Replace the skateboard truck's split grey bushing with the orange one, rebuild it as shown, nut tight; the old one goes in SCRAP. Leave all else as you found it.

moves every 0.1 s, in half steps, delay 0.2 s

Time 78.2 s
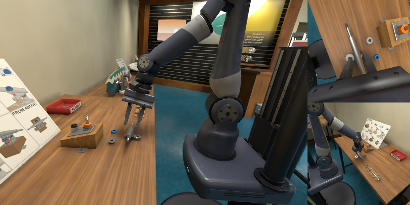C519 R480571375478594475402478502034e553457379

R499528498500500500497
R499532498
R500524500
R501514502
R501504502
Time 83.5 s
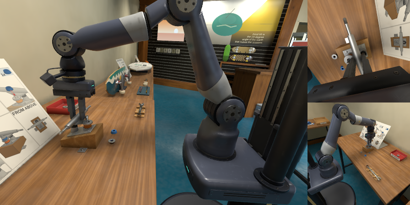C519 R436562364500600500400500500020e515470372

R503500501
hold
R503500501500500500510
R503500501500500500507
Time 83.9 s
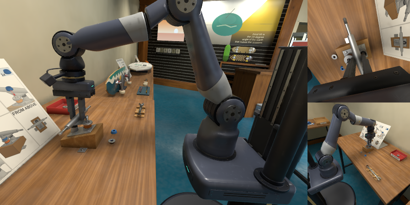C519 R436562364500600500400500500020e514471372

hold
hold
R503494501
R503484501
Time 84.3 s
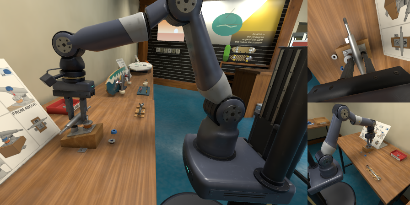C519 R436562364500600500400500500029e514471372

R501474502
R503472501
R512474507500514500509
R529474520500538500500
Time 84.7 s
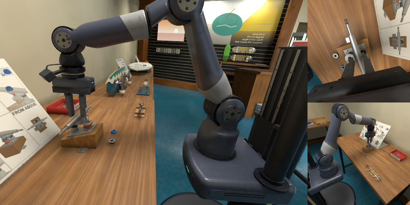C519 R436558364500600500400500500027e516470372

R549478534500558500500
R565488545500566500500
R571498548500570500500
R569504549500570500500
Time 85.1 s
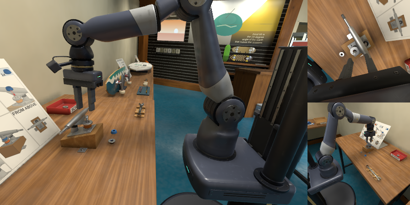C519 R443554369500600500405500531036e522466374

R563516546499570498500
R552532535499570498500
R536550525500572500500
R522566514502572499500
